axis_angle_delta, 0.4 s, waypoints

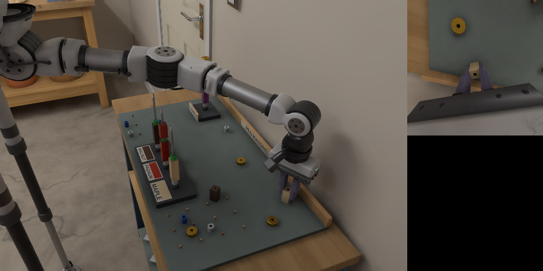R 813 -396 45, 0 0 -100, -51 86 0, 19. Base. Camera 390 -927 685, 28 76 -58, 94 -34 0

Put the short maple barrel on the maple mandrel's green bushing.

position: -8.0 4.1 11.3; rotation: 0.00 -0.01 -1.00 9.1; gripper: 0.0
